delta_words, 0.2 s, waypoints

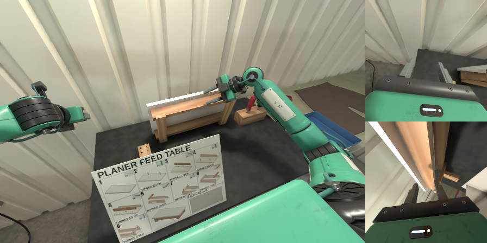R 117 397 562, -77 61 21, 27 59 -76, 43. L -402 379 397, -25 70 67, 94 1 34, 60. Base. Head -20 45. Camera 660, 0 70 71, 100 0 0

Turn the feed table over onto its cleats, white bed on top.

R right 3 up 6 away 22 tipnear 9 tipright 3 L right 0 B500500500
